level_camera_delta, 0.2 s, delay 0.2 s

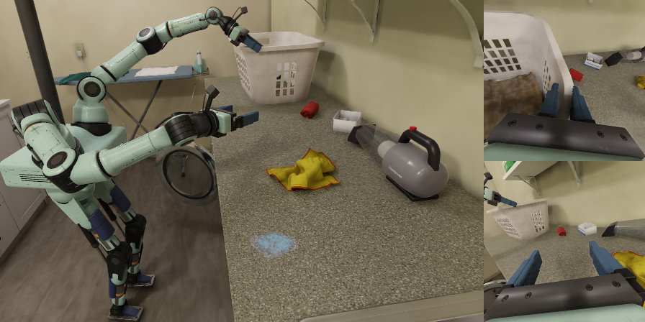R -14 301 869, 66 9 74, 75 0 -66, 92. L 62 190 1373, 80 57 -19, -25 2 -97, 24. Camera 1365, -2 47 88, 100 4 0

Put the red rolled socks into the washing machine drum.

R500500500 L523500456498503499476
